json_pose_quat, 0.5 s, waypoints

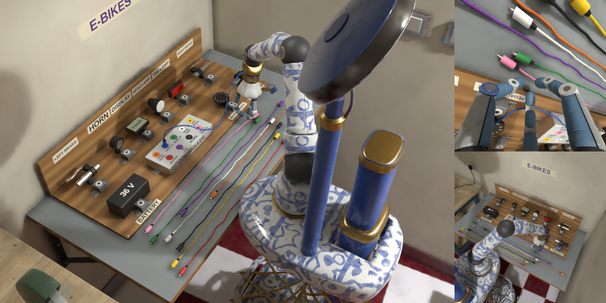R 413 -274 47, 0 17 -99, 1 99 17, 21, tips 0 -20 147, 15 9 147, -16 9 146. Base. Camera -337 1016 1387, 38 -58 -72, -84 -54 -1
{"arm": {"position": [0.413, -0.274, 0.047], "rotation": [0.001, 0.005, 0.996, 0.085], "gripper": 0.021, "thumb": [0.000, -0.020, 0.147], "index": [0.015, 0.009, 0.147], "middle": [-0.016, 0.009, 0.146]}, "base": [0.000, 0.000, 0.000]}

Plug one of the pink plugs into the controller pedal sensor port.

{"arm": {"position": [0.410, -0.288, 0.063], "rotation": [-0.001, 0.011, 0.997, -0.076], "thumb": [0.000, -0.019, 0.147], "index": [0.016, 0.009, 0.147], "middle": [-0.016, 0.009, 0.147]}}
